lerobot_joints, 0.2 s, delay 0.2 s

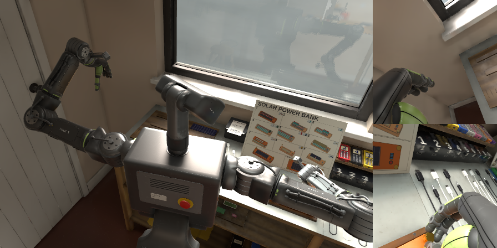R joints 84 107 -113 125 32 -67 101, 281 -545 51, 2 -2 -100, 45 -89 3, 6, tips 14 36 124, 23 60 125, 6 55 124, -10 43 56, -22 42 51. L joints 111 83 -68 102 89 -96 18, 398 445 396, 0 0 -100, -100 0 0, 96, tips 15 12 123, 21 -106 124, 4 -106 125, -13 -107 122, -28 -104 102. Torso joints 390. Base. Camera -556 -154 1006, 77 17 -62, 24 -97 3
{"right_j1.pos": 83.9, "right_j2.pos": 107.2, "right_j3.pos": -112.7, "right_j4.pos": 124.6, "right_j5.pos": 32.1, "right_j6.pos": -67.0, "right_j7.pos": 101.1, "right_grip.pos": 7, "right_thumb_x.pos": 14.0, "right_thumb_y.pos": 36.2, "right_thumb_z.pos": 123.9, "right_index_x.pos": 23.2, "right_index_y.pos": 60.5, "right_index_z.pos": 124.9, "right_middle_x.pos": 6.2, "right_middle_y.pos": 54.7, "right_middle_z.pos": 124.1, "right_ring_x.pos": -10.3, "right_ring_y.pos": 42.7, "right_ring_z.pos": 55.8, "right_little_x.pos": -21.9, "right_little_y.pos": 41.7, "right_little_z.pos": 51.1, "left_j1.pos": 110.6, "left_j2.pos": 83.2, "left_j3.pos": -67.7, "left_j4.pos": 101.7, "left_j5.pos": 89.4, "left_j6.pos": -96.3, "left_j7.pos": 18.2, "left_grip.pos": 100, "left_thumb_x.pos": 15.1, "left_thumb_y.pos": 12.0, "left_thumb_z.pos": 123.1, "left_index_x.pos": 21.1, "left_index_y.pos": -105.6, "left_index_z.pos": 124.2, "left_middle_x.pos": 4.0, "left_middle_y.pos": -106.2, "left_middle_z.pos": 125.3, "left_ring_x.pos": -12.5, "left_ring_y.pos": -106.9, "left_ring_z.pos": 121.5, "left_little_x.pos": -28.1, "left_little_y.pos": -104.4, "left_little_z.pos": 102.2, "t1.pos": 389.6, "forward.pos": 0.0, "left.pos": 0.0, "turn_left.pos": 0.0}

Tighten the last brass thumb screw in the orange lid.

{"right_j1.pos": 86.0, "right_j2.pos": 88.9, "right_j3.pos": -110.5, "right_j4.pos": 113.2, "right_j5.pos": 54.5, "right_j6.pos": -97.2, "right_j7.pos": 141.6, "right_grip.pos": 0, "right_thumb_x.pos": 20.0, "right_thumb_y.pos": 46.1, "right_thumb_z.pos": 120.9, "right_index_x.pos": 22.8, "right_index_y.pos": 54.8, "right_index_z.pos": 123.0, "right_middle_x.pos": 6.2, "right_middle_y.pos": 55.7, "right_middle_z.pos": 124.2, "right_ring_x.pos": -10.6, "right_ring_y.pos": 42.2, "right_ring_z.pos": 56.0, "right_little_x.pos": -21.3, "right_little_y.pos": 41.0, "right_little_z.pos": 51.4, "left_j1.pos": 110.6, "left_j2.pos": 83.1, "left_j3.pos": -67.7, "left_j4.pos": 101.7, "left_j5.pos": 89.3, "left_j6.pos": -96.4, "left_j7.pos": 18.2, "left_grip.pos": 100, "left_thumb_x.pos": 15.1, "left_thumb_y.pos": 12.0, "left_thumb_z.pos": 123.1, "left_index_x.pos": 21.1, "left_index_y.pos": -105.6, "left_index_z.pos": 124.2, "left_middle_x.pos": 4.0, "left_middle_y.pos": -106.2, "left_middle_z.pos": 125.3, "left_ring_x.pos": -12.5, "left_ring_y.pos": -106.9, "left_ring_z.pos": 121.5, "left_little_x.pos": -28.1, "left_little_y.pos": -104.4, "left_little_z.pos": 102.2, "t1.pos": 389.7, "forward.pos": 0.2, "left.pos": -0.1, "turn_left.pos": 0.0}
